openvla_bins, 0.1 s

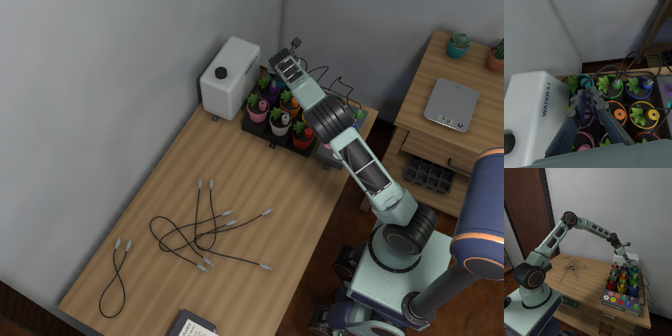R 116 -347 1682, 9 -13 99, 97 24 -6, 12. Base. Camera 1511, 0 -50 -87

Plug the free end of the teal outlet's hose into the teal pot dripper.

128 121 138 129 130 124 0 128 128 128
